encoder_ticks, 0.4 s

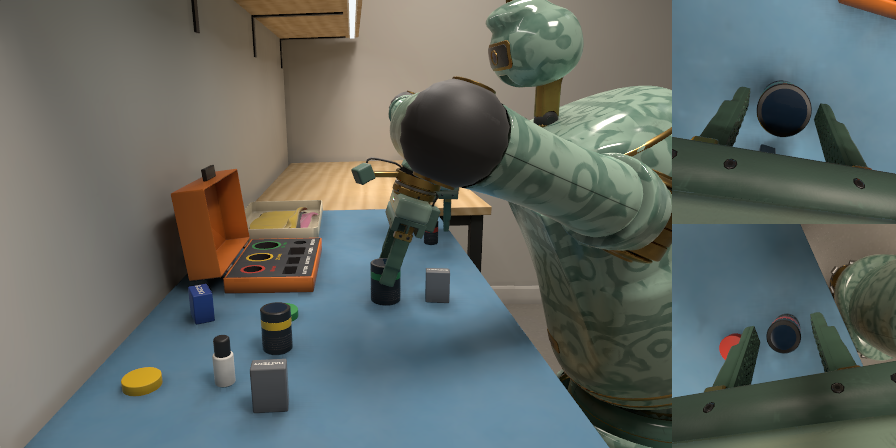R joints 140 37 -94 141 -104 122 -19, 373 -182 823, -5 -30 -95, -98 20 -1, 52. L joints 141 39 -95 138 -120 105 -110, 467 131 831, 32 2 -95, 7 -100 0, 65. Torso joints 70. Base. Camera 467 864 1087, 10 -96 -24, -99 -10 -3
3640,2469,976,3650,860,3432,1833,52,3651,2489,964,3619,685,3242,792,65,70,0,0,2048

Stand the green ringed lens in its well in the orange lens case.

3640,2469,977,3651,862,3432,1833,32,3651,2493,962,3618,684,3240,789,46,70,0,0,2048
